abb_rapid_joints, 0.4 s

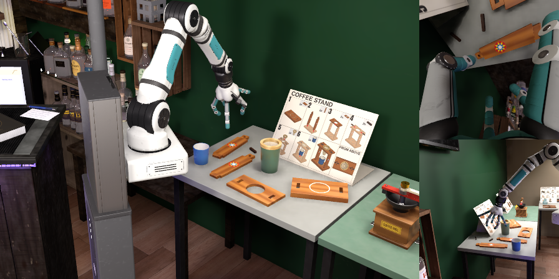R joints -43 32 103 1 23 -92, 522 432 189, 28 26 -92, -69 72 0, 89, tips 0 -53 146, 113 -37 129, 31 43 147, -31 42 147, -113 -37 129. Torso joints 714. Base. Camera -293 -1626 1110, 30 85 -43, 95 -33 1
MoveAbsJ [-42.9,31.9,102.8,0.7,22.6,-91.5], vmax, fine, tool0;
g_MoveTo 89.4;
Set_thumb [0.0,-52.8,146.5];
Set_index [112.7,-36.9,129.2];
Set_middle [31.0,43.1,146.8];
Set_ring [-30.7,42.4,146.9];
Set_little [-113.2,-36.9,128.8];
Set_torso [713.8];
Set_base [0.0,0.0,0.0];

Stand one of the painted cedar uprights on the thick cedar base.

MoveAbsJ [-42.9,31.5,102.8,0.7,23.2,-91.5], vmax, fine, tool0;
g_MoveTo 90.0;
Set_thumb [0.0,-53.1,147.0];
Set_index [112.5,-37.0,129.3];
Set_middle [31.0,42.6,146.2];
Set_ring [-30.9,42.6,146.8];
Set_little [-113.4,-37.1,128.6];
Set_torso [670.4];
